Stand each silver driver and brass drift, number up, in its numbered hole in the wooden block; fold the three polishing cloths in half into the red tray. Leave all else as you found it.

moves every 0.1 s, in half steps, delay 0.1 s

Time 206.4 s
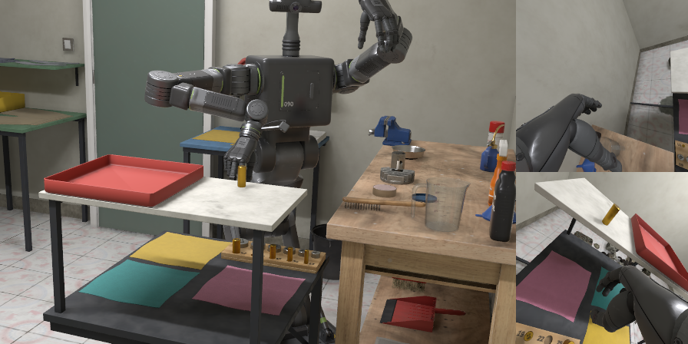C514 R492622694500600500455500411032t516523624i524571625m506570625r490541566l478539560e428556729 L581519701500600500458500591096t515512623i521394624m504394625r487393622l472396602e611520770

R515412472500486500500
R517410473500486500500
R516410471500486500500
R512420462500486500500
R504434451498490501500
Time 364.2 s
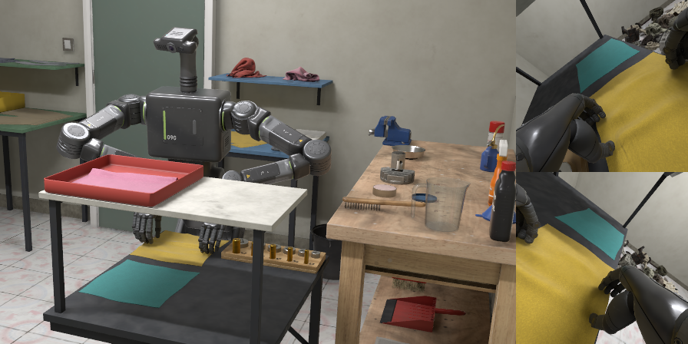C514 R418684743508600496472498404046t515516625i521577626m504577625r487578622l472579609e347608766 L465684728491600502535502594046t515484624i521423625m504423625r488423621l472420609e553616767

R499506503 L499506503
Rt500501500i500499500m500499500r500499500l500499500 Lt500498500i500501500r500501500l500501500
Rt500505500i500497500r500494500l500494500 Lt500496499r500505500l500505500
Rt501511498i500494499m500497499 Lt501489499i500505500m500502500l500506500
Rt501516497i500492499m500495499r500495500l500495500 Lt501483497i500507499m500504499l500504500
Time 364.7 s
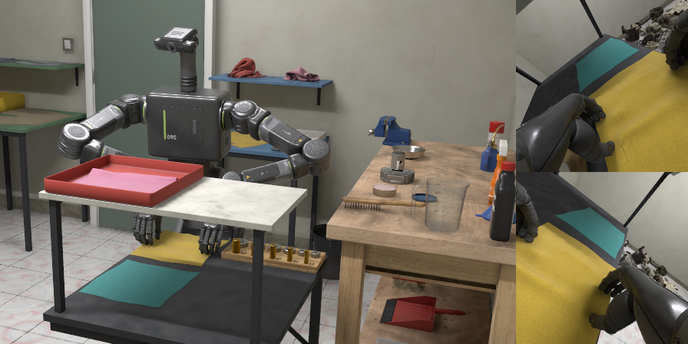C514 R418685744509600496472498404045t515517625i521576626m504577625r487576622l472578609e347609766 L465685728491600502535502594045t515483624i521424625m504423625r488424621l472422609e553616767

Rm500494499r500497500l500497500 L498506501t501481497i500508499
Rt500509498i500495499m500494499r500496500l500497500 Lt502475494i500510498m500508499r500502500l500502500
R499502503t500501500m500494500r500496500l501496500 Lt501487497m500508500r500504500l500504500
Rt500497501i500499500r500496500l501496500 Lt499514503i500495501m500503501r500502500l500501500
Rt500495502i500501501 Lt498521505i500491502m500501502r500497500l500497500
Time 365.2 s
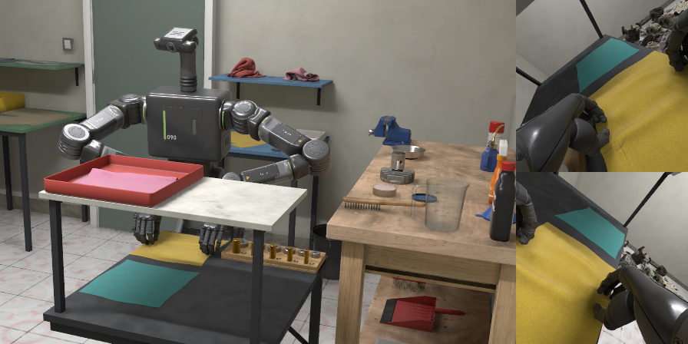C514 R418685743508600495472498404022t516533622i520567624m504573624r487568622l472571609e347609766 L465685727491600501535503594013t517459620i521436623m504426624r488429621l472427609e553616767

Rm500497500 Lt498516504i500493502m500503502r500498500l500498500
Rt500496501i500502500m500498500r500501500l500501500 Lt499507501
Rt499495501i501502500r500504500l500504500 Lt500506501m500504501
Rt499494501i501503501m500499501r500505500l500505500
Ri500502501l500504500 Lm500504500
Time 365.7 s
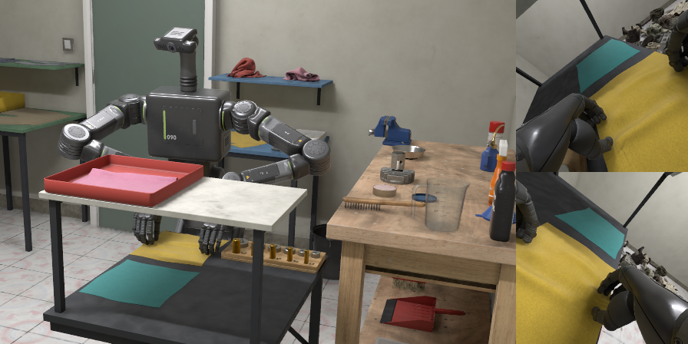C514 R418685743508600495472497404028t516528624i521569625m504573625r487567622l473569609e347609766 L465685727490600500535503594033t515476624i521428626m504427626r488428621l472426609e553616767

Rt500494500 Lt500503500
Rt500495500m500498500 Lm500504499
hold
hold
Rt500498501 Lm500505499
R501504506500500500500m500497500
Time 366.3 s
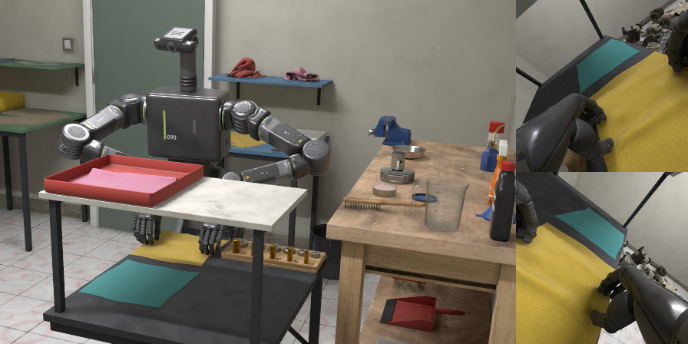C514 R418685743508600495472497404035t515521624i521571626m504572625r487572622l473573609e347609766 L465685727490600500535503594036t515478624i521428626m504427626r488428621l472426609e553616767

R501504506494500501500 L500508509496500502500
R501504506492500502500t500499500i500499500m500499500r500498500l500498500 L500508509493500504500t500501501i500501500m500502500r500502500l500503500
Rt501507499i500494499m500499500r500493500l500494500 Lt501493499i500505499m500501499r500506500l500506500
R499506503t501515497i500490498m500497499l500494500 Lt502485497i500510498m500502499r500506500l500506500
Rt500499501i501500500m500499500r500501500l500501500 Lt502482495i500511497m500504498r500505500l500505500
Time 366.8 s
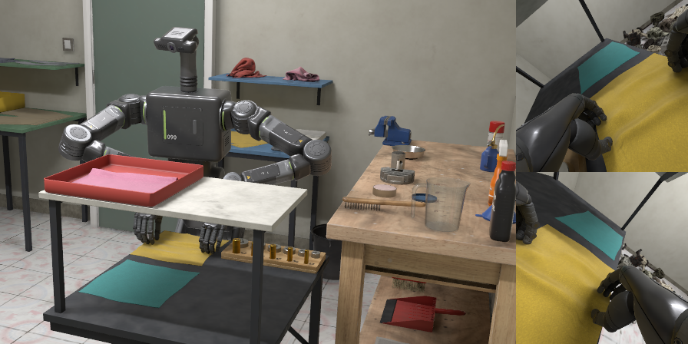C514 R418685744507599491472494404029t514525624i521568625m504570625r487567622l473570609e348610766 L465685728489599497535506593029t514475624i521431625m504431625r488432621l472430609e553616768

Rt501500500i500501500r500500499l500499500 Lt503477493i500511497m500506499
Rt501508498i500497499m500497499r500496500l500496500 Lt502484495m500505499r500503500l501503500
Rt502517495i499490497m500494498 Lt499514505i500492503m500498502r500497500l501497500
Lm500496502
Rt501510498i500495500m500497500l500498500 Lm500495503l500496500
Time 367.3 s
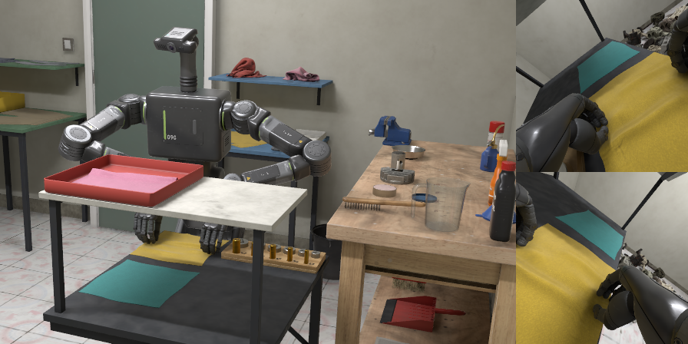C514 R418686744507599491472494404011t516537621i520560623m504565624r487563622l473565609e348610766 L465686728489599497535507593009t516461621i521438624m504436623r488435621l473433609e553617768

Rt500499501i500500501r500498500l500498500 Lt499514503m500495503
Rt499484505i501510503m500504502r500506500l500505500 Lt499515503m500495503
Rl500506500 Lt499516503
R498498501m500505502 L498498501500500500500t499516503m500495502
Rt499490502m500505502 Lt499516502m500495501
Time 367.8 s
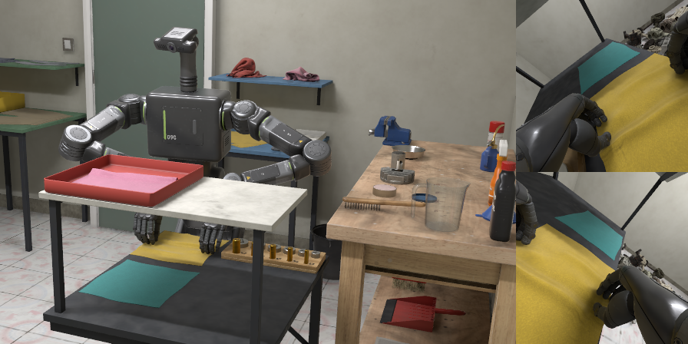C514 R418685743507599491472493404015t516535623i521565625m504565624r487566622l472568609e349610766 L465685728489599497535507593019t515467623i521433626m504434626r488432621l473430609e553616768

Rt499490502 Lt499514502
Rt499489502 Lm500501499
Rt499489502m500503501 Lm500503499
Rt499489502m500502501
Rt498488502 Lt500508501
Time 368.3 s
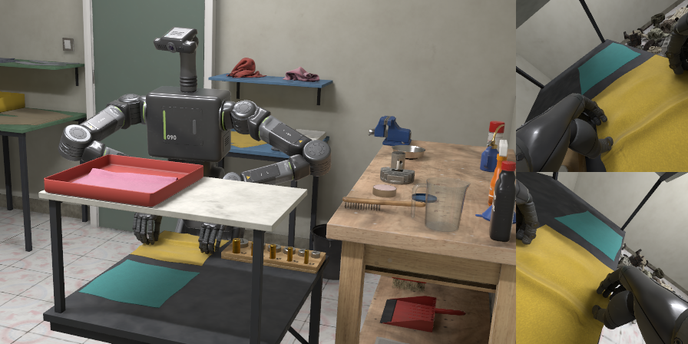C514 R418685743507599491471493404023t516530624i521567626m504569626r487568622l472570609e348610766 L464684727488599497535507593029t515476625i521433626m504431626r488432621l473430609e553616768

Ri500499500m500500501r500499500l500499500 Lt500507501
R500498504m500499500 L501498506
R501492506t498487501i500501500m500501500r500501500l500501500 L501492506t500508500i500499500m500499500r500499500l500498500
R498486505504500498500t499482500i500507500m500506499r500507500l500507500 L500486504504500498500t500513499i500493500m500493500r500493500l500493500
R498482501507500496500t500480498i500513500m500511499r500511500l500513500 L498482501507500496500t500514499i500488500m500488500r500488500l500489500
R497484499t501488499i500516500m500515499r500513500l500517500 L497486499507500496500t500510499i500484500m500484500r500487501l500487500
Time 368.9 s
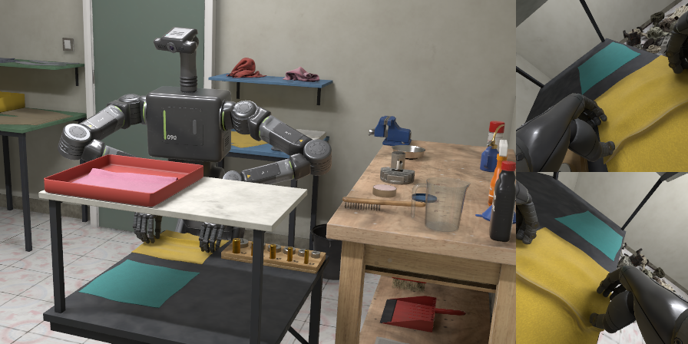C514 R418683743508599493471495404042t514514625i521571626m504572626r487571622l472573609e348609766 L465683728489599499535505594043t515486625i521429626m504428626r488428621l473426609e553616768

R497490499t501496500i500512500r500513500l500511500 Lt500504500r500488500l501491500
R500494500t501502500 Lr500493500
R500496500l500501500 Lt500499500l500497500
R500498500r500501500 Ll499497500
L498498501
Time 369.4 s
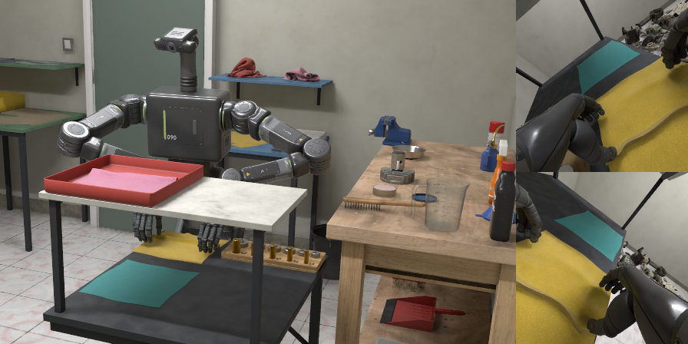C514 R418682743508599494471497404062t515508624i521585626m504585625r487586622l472588610e347607766 L465682727490600501535502594062t515492624i521415626m504415626r488414622l473413609e553615767

hold
R499500498
R499502498 L498500501
L498502501
R498506501 L498506501
R498508501 L498508501
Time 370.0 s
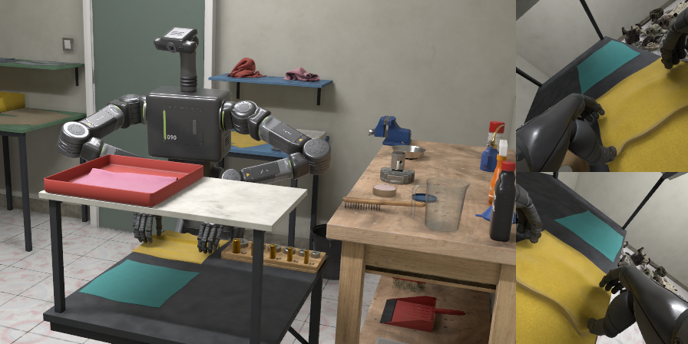C514 R418682742509599494471497404062t515508624i521585626m504585625r487586622l472588610e347607766 L464683727490600501535502594062t515492624i521415626m504415626r488414622l472412609e553615767

R498510501 L499510503
R499510503 L499510503
R499510503 L499510503
R499510503 L498508501
R498506501 L499508503
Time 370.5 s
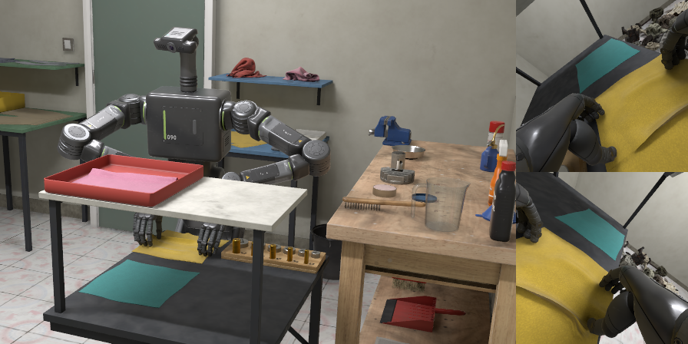C514 R418685742509599494472497404062t515508624i521585626m504585625r487586622l472588610e347609766 L464685727490600501535502594063t515492624i521415626m504415626r488414622l472412609e552616767

Rt500502501i500499500m500498500r500498500 Lt500498500i500501500m500502500r500502500l500501500
R497504499501500502500t500505500i500498500m500499500r500494500l501494500 L500508500t501494500i500502500r500506500l500506500
R496506497t500511500i500495500m500497500 L499508498t501486499i500506499m500504499l500506500
R495506496t501521497i499491499m500495499 L498508496t502474497i500512499m500507499
R495504494t502532494i499485498m500491499r500498500l500498499 L498508496t503462492i500518498m500512498r500503500l500503500
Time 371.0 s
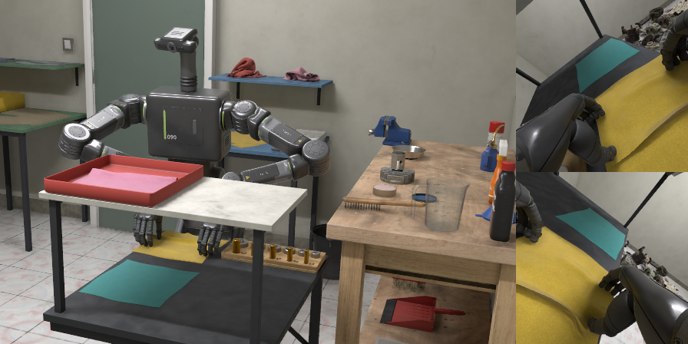C514 R418685742508600495472498404058t515510624i521581626m504584625r487581622l473582610e348609766 L464685727490600502535502594058t515490624i521419625m504416625r488420622l472418609e552616766

R494506492t502535491i499484497m500489498r500496500l499497500 L497508495i500515498m500512499r500504500l500504500
R495504494t501519495i500488498m500489499r500492500l499493500 L497506495i500510498m500511499r500507500l500506500
Rt500502501i500495500m500491500r500490500l500491500 L499504498t500498500i500502500m500506500r500504500
R496502502t499492504i500500501r500492500l500492500 L500504500t498513505i500496501m500503501r500503500
R496502502t499490504i500503501m500496500r500496500l500497500 L500504500t497525507i500489502m500498501r500498500l500499500
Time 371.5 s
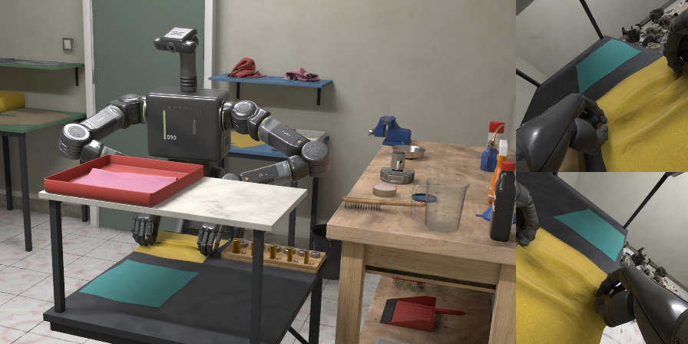C514 R417686740508600494472497404012t517542619i520564623m504574624r487572622l472573609e347609766 L464686725490600501535503593009t518456618i521436623m504427624r488426622l472424609e552617766

R496504502t499485504i500507502m500499501r500502500l500503500 L500504500t498524506i500490502m500497502l500498500
R496504502t499482503i501509501m500502501r500506500l500506500
R496502502502500499500t499485502i501508501r500506500l500506500 Lt499515502m499496502
Rt499486502m499504501 Lt499516502m499495502
Rt499486502 Lt499517502
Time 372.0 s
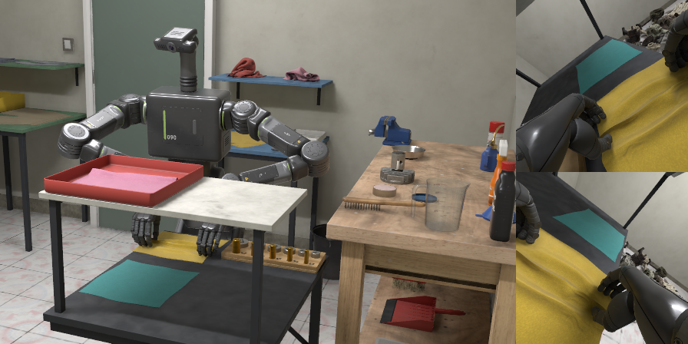C514 R417685740508600494472497404030t516527623i521573625m505572624r487574622l472576609e347608766 L464685724490600501535503593031t516472623i521425626m504427625r488424622l472422609e551617766

Rt498487501m499504501 Lt499517502m500495502
R500504504t498486501m500504501 Lt499517501m500495501
Rt498486501 Lt499517501m500495501
Lm500495501
Rt498488501m500502501 Lt499515501
Rt499492501i500499500r500498500 Lt499511501i500502500m500498501r500501500
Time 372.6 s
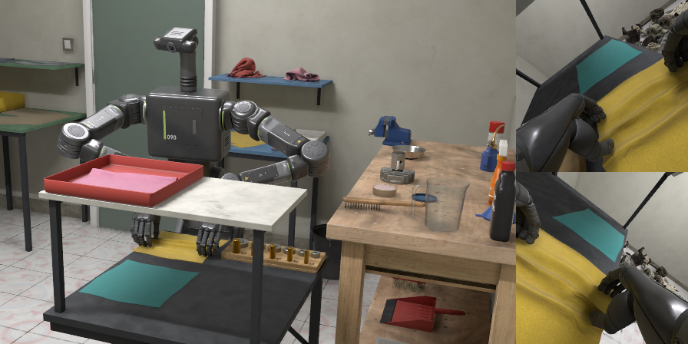C514 R417685739508600495472497404041t515519624i521575625m504576625r487576622l472578609e347608766 L463685724490600501535503594041t515481624i521425626m504424626r488424622l472422609e551617766

R499506507t500499500m500500501r500495500l500495500 Lt499500500i500503500m500501500r500506500l500506500
Rt500510498i499494499m500498499 L503510510t500491499i500506499m500503499r500507500
R500506509t502523495i499488498m500494499l500495500 L503510510t501480495i500510497m500507498l500506500
R500506509t503534489i499482496m500489498r500498500 L502510508t503471491i499515496m500511497r500503500
Rt503530488i500484495m500486497r500497500l500497500 L503510505t503467488i499515496m500512497r500502500l501502500
R500506509t501517493i500489497m500486497r500495500l500495500 Lt502479492i500511497m500511498r500503500l501503500
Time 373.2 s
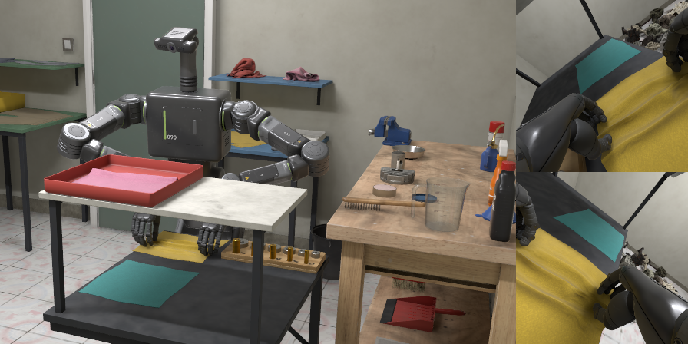C514 R417685740508600494472497404015t517539620i520563623m504575625r487570622l472572609e347609766 L464685725490600501535503594018t516465621i521437623m504427624r488431622l472429609e551617766

R501504511t500505499m500489498r500494500l500493500 L503506510t501491497i500507498m500511499r500505500l500505500
R501504511t500499503i500495500m500495500r500493499l501494500 L504506512t500497500i500507498m500509499r500505500l500505500
Rt499494504i500497500m500499501r500496499l501495500 Lt500503502i500505499m500508499r500505500l500505500
R502504508t499493504i500498501m500500502r500496499l500495500 Lt499507504i500503501m500506500r500504500l500504500
Rt499492504i500500501r500497499 Lt499509505i500501501r500503500l500503500
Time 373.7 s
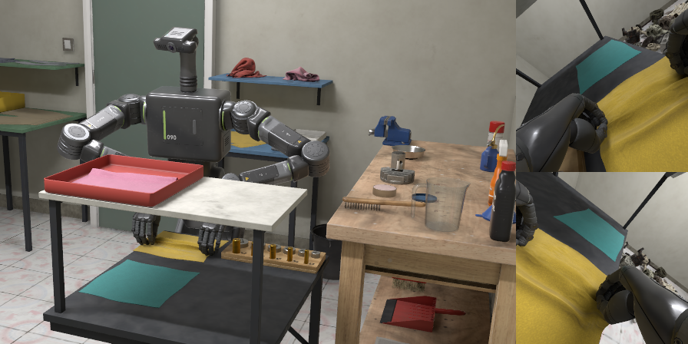C514 R417686741508600494472496404000t517548618i521558623m504561623r487568622l473564609e347609766 L464685725490599500536504593000t517452617i521441623m504434623r488437622l472435610e552617766

Rt499491504i500501501m500500502r500498499l500497500 Lt499511505i500499501m500503501r500503500l500503500
Rt499492503r500499500l500498500 Lt499510504l500503500
Rt499493502l500498500 Lt499507503r500502500
Rt499493503i500501501r500501500 Lt499505501i500498501
Rr501500500
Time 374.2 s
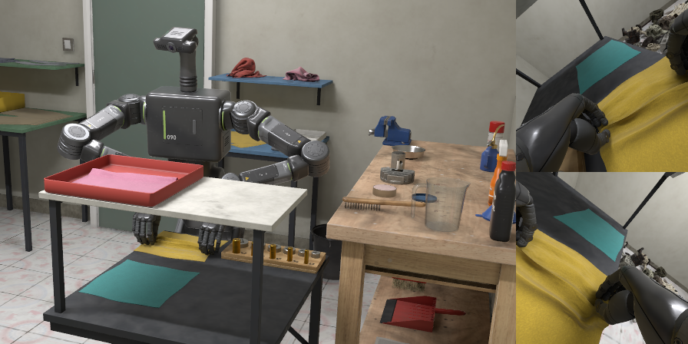C514 R417685741508600494472496404003t516542621i521559625m504561624r487566622l472559609e347609766 L464685725490599500536504593011t516463623i521441624m504435624r488442622l472440610e552617766

Rt499492503 Lt500502500i500499500r500501500
R501502506t499493502m500500501l500498500 Lt500498499i500502499m500504500
R501498506r500501500 L503510505t501493498i500504499m500505500
R499492507t499491502i500502500m500501501l500502500 L505512504t502482494i500510497m500508499
R501486506m500501500r499498500l500505500 Lt503473487i499515494m501511497
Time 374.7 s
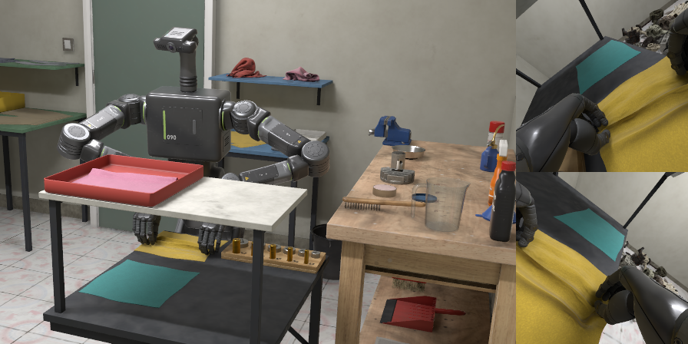C514 R417685741508600495472497404006t515539623i521559625m504561625r488566621l472557609e347609766 L463685725490599500536504593008t516462622i521443624m504435624r488443622l472440610e552617766

R500480504t500489501i500508500m500507500r499502500l500509500 Lt503474487i499514494m501511497
R499476503t500496501i500502500m500501500r500497500l500506500 Lt503476487m500511497r500501500l500501500
R499478503t500492500i500506500m500506500r500503500l501508500 L504512507i499515494m500512497
R502480504t500498500i500501500m500501500r500501500l501504500 Li499517493r500502500l500502500
R502482504t500493500i500507500m500507500r500507500l500508500 Lt504479489i499518493m500508498r500502500l500502500
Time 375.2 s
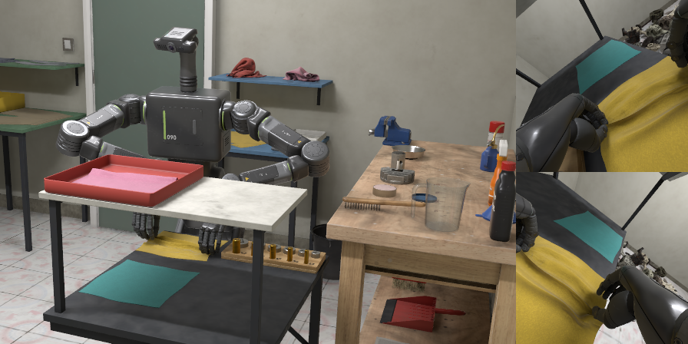C514 R417681742508600495472497404021t515529624i521565625m504565625r488566621l472566610e347606766 L464686725490599500536504593000t516453620i521442624m504442623r488443622l472441610e552617766

R499486503t500499500i500501500m500501500r500501500l500502500 Lr500502500l500502500
R499490503t500494500i500506500m500506500r500506500l500506500 L504506507t504478488l500502500
R499492503t500490500i500510500m500510500r500509500l500510500 L504502507t504478488i500519492m501509497r500502500
R501494502t500489500i500511500m500511500r500511500 L503496505t504477488i500520492l500502500
Rr500507500l500507499 L502488504
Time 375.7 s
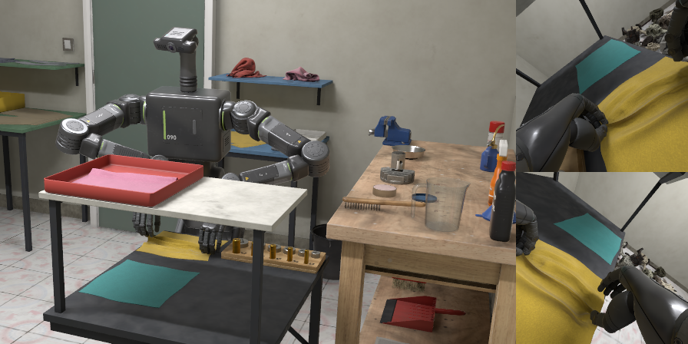C514 R418678743508600495472497404037t515521624i521573626m504573625r487574622l472576610e346604765 L464685726490600501535503593000t515453620i521442625m504443624r488446622l472444610e552617766

L501480502i497521492m500508497r500501500
L498478501t503478487i497521491m500508497r500502500l501501500
L498476501t504477487i498522491l501502500
L498476501m501508497
L499484503
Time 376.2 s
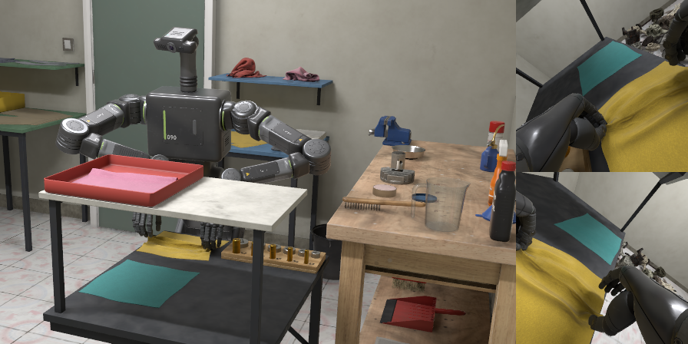C514 R418677742508600495472497404052t515514624i521580625m504581625r487581622l472583609e347604765 L464681726490600501535502594000t513452620i517442626m503446623r488449622l473446610e553615766

Lt506476486i503523490r500501500
Ll500501500
hold
L498498501m501509496
hold
R497498504t500503500i500498500m500498500r500498500l500497500 Lt504475486
R501504511t500504500m500499500r500497500
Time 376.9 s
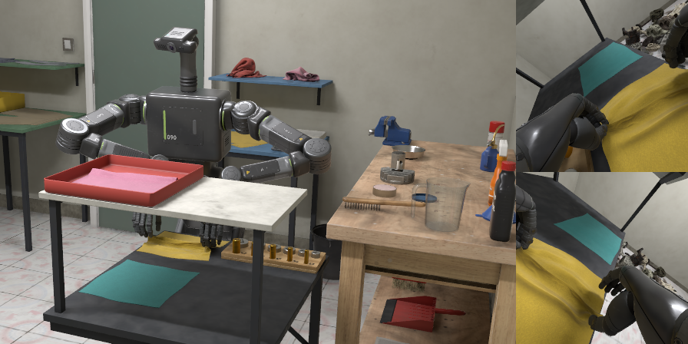C514 R418677742508600495472497404052t515513624i521580625m504581625r487581622l472583609e346604765 L464680726490600501535502594000t515452620i520442626m504445625r488450622l473448610e553614766

R503514519t501511499i500495500m500497500r500495500l500495500 Lr500501500
R505520522t500503500m500496500
R501522520t500508499i500495499m500497499r500497500l500497500 Li499524490
R500520513t499498501i500498500m500498500 Ll500501500
R499520507t500502500i500498500m500499500
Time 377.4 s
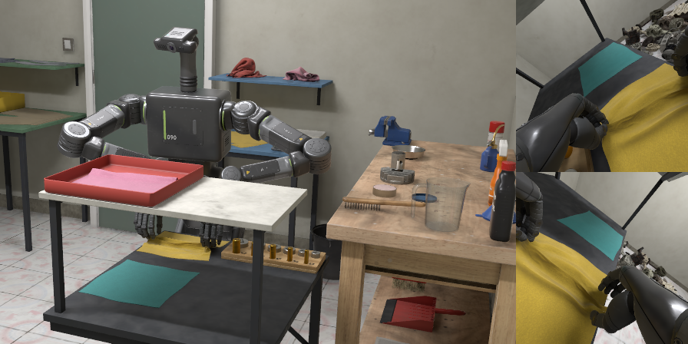C514 R419681746508600495472497404040t515521624i521575625m504576625r487576622l472578609e348607765 L464680726490600501535502594000t515452621i521442626m504445625r488450622l473448610e553614766

R499516503t500497500i500501500m500498500 Lt504474485i499524489m501510495
R499514503t500498500 Lr500501500
R499508503i500501500m500499500
R499506503
hold
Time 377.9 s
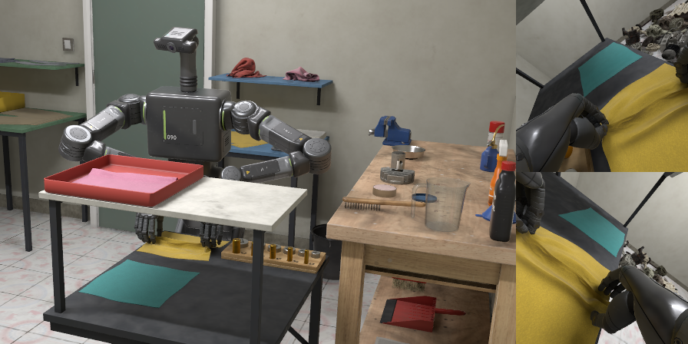C514 R419685747508600495472497404039t515521624i521575625m504575625r487575622l472577609e349610766 L464679726490600501535502594000t515452621i520442626m504446625r488451622l473449610e553614766

hold
Rt500501500i500499500r500496500l500496500
Rt501510499i500495500m500497500r500495500l500495500
Rt502518496i500491498m500495499
Rt502521495i500490498m500494499r500497500l500497500
Rt502523492i500488497m501490498r500497500l500497500
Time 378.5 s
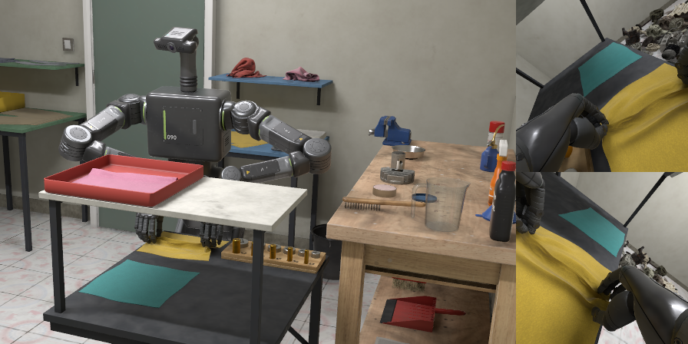C514 R419685747508600495472497404024t516532622i521568624m504574625r487570622l472572609e349610766 L464680726490600501535502594000t515452621i520442626m504446625r488451622l473449610e553614766

Rt501512496i500492499r500496500l500496500
R498504505t500502500i500497500m500492499r500496500l500496500
Ri500498500m500494500r500495500l500496500
Rt499497502i500499500l500496500
R501504506r500497500
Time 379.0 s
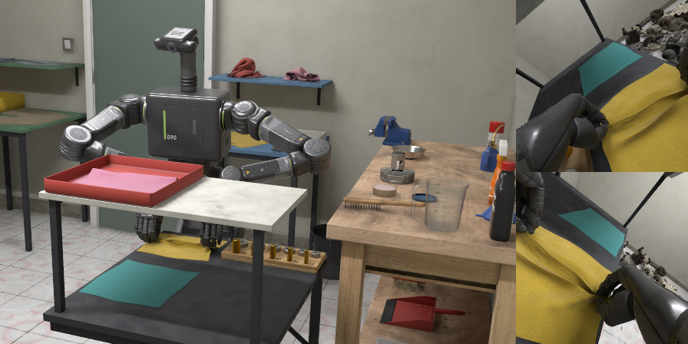C514 R419685746508600494472497404006t517543619i521560623m504569624r487564622l472567609e349610766 L464680726490600501535502594000t515452621i520442626m504446625r488451622l473449610e553614766

Rt500502500i500498499m500494499r500498500l500497500
R499506507t500502500i500498500r500498500
Rt501509497i499494499m500492499
Rt502516493i499490497m500489498
Rt502520490i499487495m500488497r500498500l501499500
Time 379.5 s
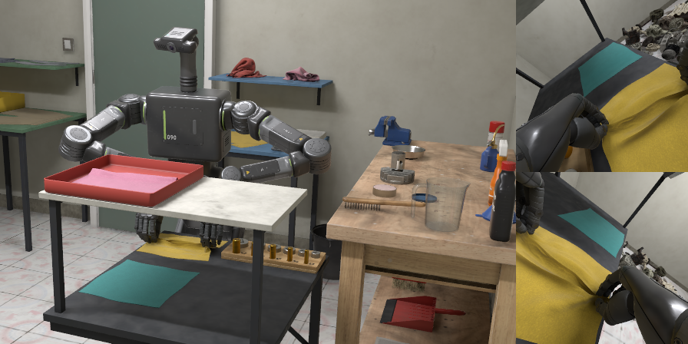C514 R419685746508600494472496404004t516544620i521560624m504567624r487561622l472563609e349610766 L464680726490600501535502594000t515452621i520442626m504446625r488451622l473449610e553614766

Rt503520490i500486495m500488497l501498500
R500508509t503521489i500485494m500488497r500498500
Ri500484494r500498500l500498500
R500508509i499483494m501488497r500498500l500498500
Rt503521488r500498500
Ri499482493m501487496
Rt503522488i499482493r500498500l500499500
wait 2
R502506508m500487496l500499500 L500502504
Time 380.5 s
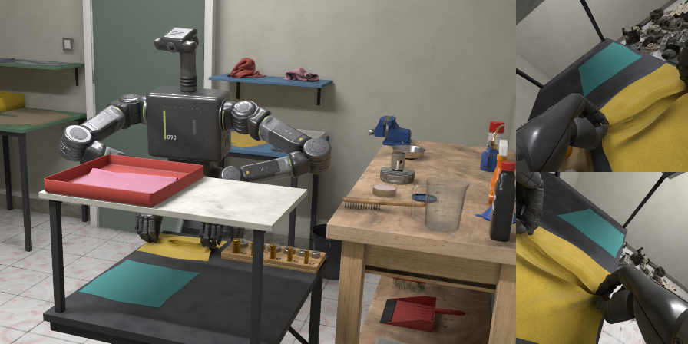C514 R419685746507600493472496404002t517546620i522561625m504564625r487557622l473559609e349610766 L464680726490600501535502594000t515452621i520442626m504446625r488451622l473449610e553614766

R501504506i498481493 L502508508
R501502506 L501510511
R498500505t502523488r500499500 L501508511
Rt503523487i499480492m501488496l500499500 L500506509t503483491i500518492m501506497r500497500l499498500
R497498504t503524487m501488496r500499500 L501504506t501498500i500509497m501501499r500494500l500495500
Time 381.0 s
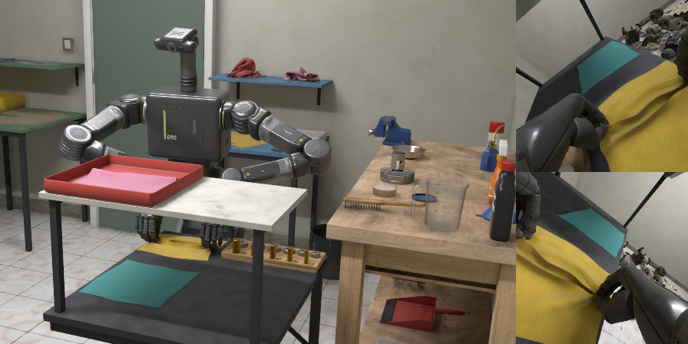C514 R419685746508600494472497404001t516546620i520561625m504562625r487556622l473558609e349610766 L465682728490600501535502594000t515452621i520442626m504446625r488451622l473449610e553615767

Rr500499500 L501500506t499515503i500496499m500492500r500490500l499486500
Rl500499500 L501496506t499513504i499501499m500497500r500493500l500494500
Ri501479492r500499500 L501494506t499520503i499496498m500492500r500492500l499491500
R499500503m500488495 L501492506t500507501i500498499m500498500r500496500l501498500
Rt503524486 L500490509t500507500i500492500m500493500r500492500l501492500e502490499
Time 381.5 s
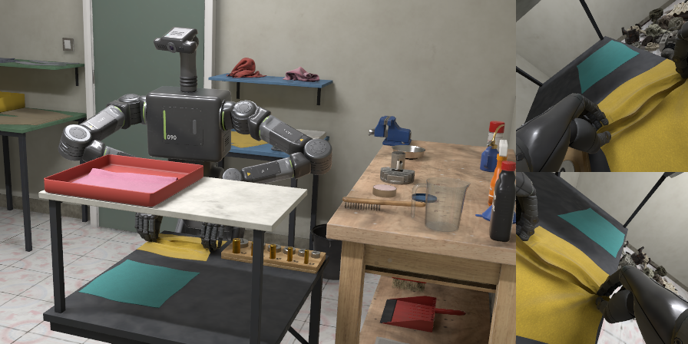C514 R419685746508600495472497404000t516546620i519561625m505561625r487555622l472557609e348610766 L465682729490600501535502594010t515466624i521441625m504440625r488441622l472439610e554615768

Rt503525486r500499500l500499500 L500490509t500501500i500497501m500498500r500496500l501497500
Ri499478491 L502492508t500506500i500493501m500493500r500492500l500492500
L502496508t500502500i500498500m500498500r500497500l500498500
L501498506t500507500i500493500m500493500r500493500l500493500
L501498506t500510500i500490500m500490500r500490500l500490500
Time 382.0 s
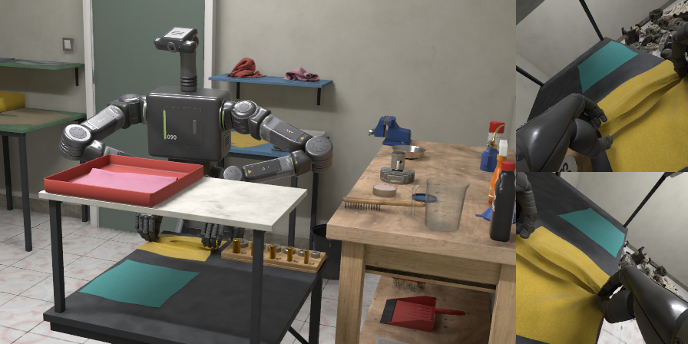C514 R419685746508600495472497404000t515546621i515561625m504560625r487554622l472556609e348610766 L466680731490600501535502594026t515474624i521433625m504432625r488432622l472430610e555613768

hold
hold
hold
hold
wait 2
L498506501t500499500i500501500m500501500r500501500l500501499
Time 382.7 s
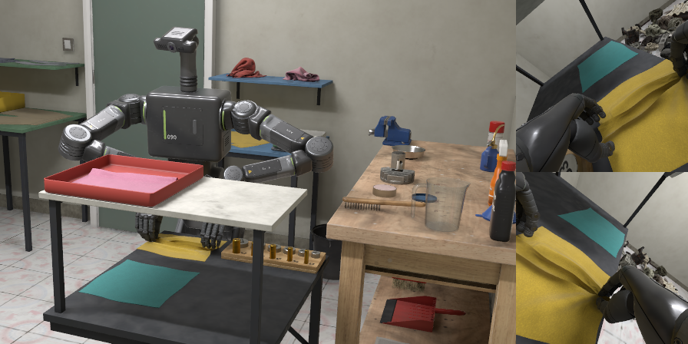C514 R419685746508600495472497404000t515546621i515561625m504560625r487554622l472556609e348610766 L466681731490600501535502594046t515483624i521423626m504423625r488422622l472420610e555613769

L498514501t500498500i500502500m500502500r500502500
L498518501t500495500m500501500l500502500
L498518501t500499500m500501500
L498514501
L498510501
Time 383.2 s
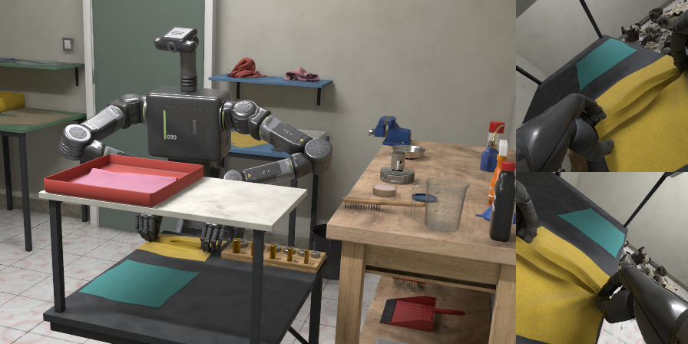C514 R419685746508600495472497404000t515546621i516561625m504560625r487554622l472556609e348610766 L466685731490600501535502594041t515481624i521425626m504424625r488424622l472422609e554615769

L498506501
L499508503
Lt501498500i500502500r500505500l500504500
L501508502t501489499i500506499m500502500r500506500l500506500
Lt502481496i500510498m500505499
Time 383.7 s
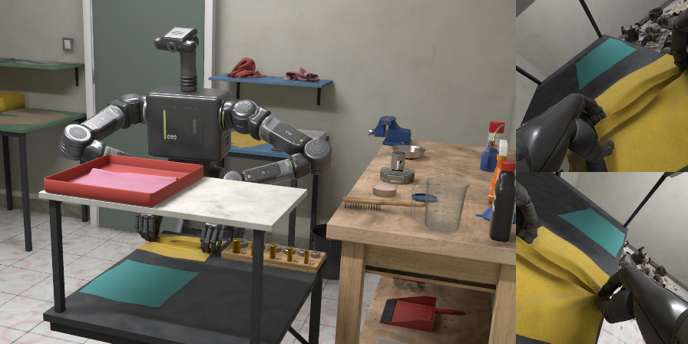C514 R419685746508600495472497404000t515546621i516561625m504560625r487554622l472556609e348610766 L466685731490600501535502594041t515481624i521426626m504424625r488426622l472424610e554616769

Lt502479495i500510498m500506499r500503500
Lt503474493i500511498m500509499r500503500l500502500
Lt501488497r500504500l500504500
Lt500499501i500503500r500505500l500505500
L501506506t499507503i500499501m500506500r500505500l500505500
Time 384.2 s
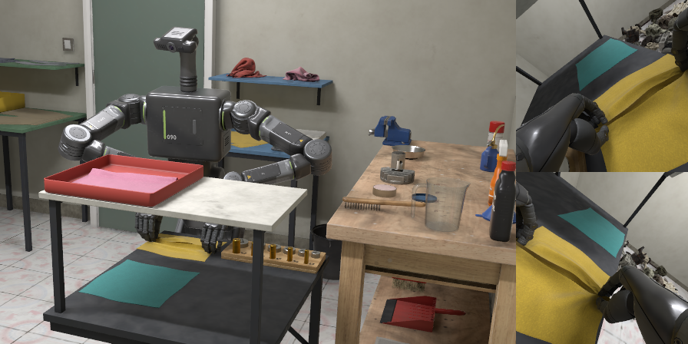C514 R419685746508600495472497404000t515546621i516561625m504560625r487554622l472556609e348610766 L466685730490600500535503593007t517456619i521440623m504429624r488433622l472430610e554616769

Lt499507503i500498501m500505500r500503500
Lt499510503i500495501m500504500r500499500l500499500
Lt499512503i500493501m500502500r500495500l500495500
Lt499512503i500493502m500501501r500494500l500494500
Lt499509502i500495501m500502501
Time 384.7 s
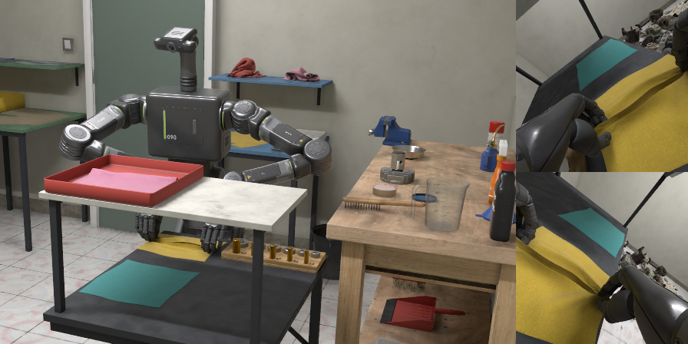C514 R419685746508600495472497404000t515546621i516561625m504560625r487554622l472556609e348610766 L466685730490599500535504593022t516468623i521434625m504429625r488433622l472431610e554616769

Lt499510502
L502508508t499510502
Lt499511501
Lt499511501m500502500
Lt500503501i500501500m500501500r500504500l500504500
Lt500494499i500504499m500502499r500506500l500506500
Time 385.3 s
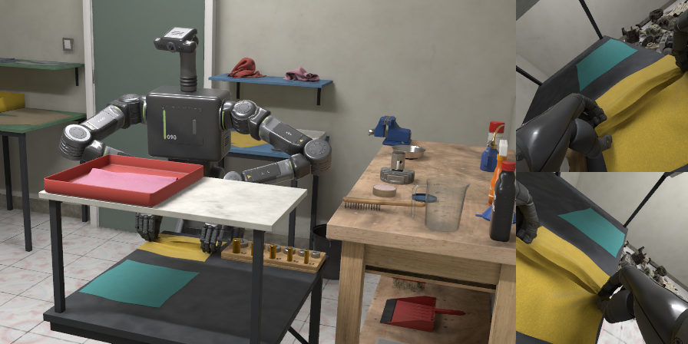C514 R419685746508600495472497404000t515546621i516561625m504560625r487554622l472556609e348610766 L466685730490599500535504593028t515473624i521430625m504430625r488430622l472428610e554616769

Lt501485497i500509498m500505499
Lt502477493i499512497m500508498
Lt503470487i499514495m500511497
Lt503479490i499511496m500512497r500501500l500501500
L501508506t502482491i500512496m500511497r500502500l500502500
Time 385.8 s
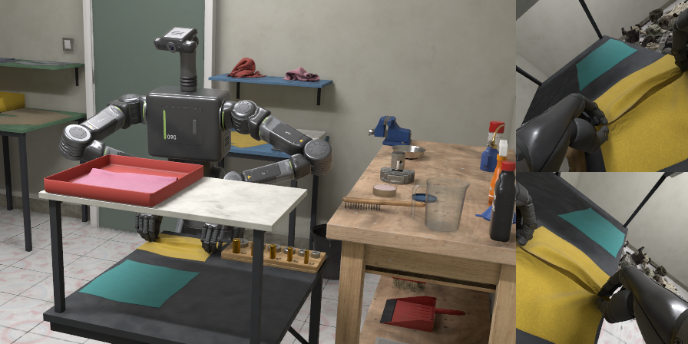C514 R419685746508600495472497404000t515546621i516561625m504560625r487554622l472556609e348610766 L466685730490600500535503593005t517455619i520440623m504431624r488436622l472434610e554616769

L500508504m500509498
Lt502483491i500515495r500503500l501503500
Lt502482490m501510498r500503500
Li499516494l500503500
Lt502482490r500502500
Li499517494m500510497
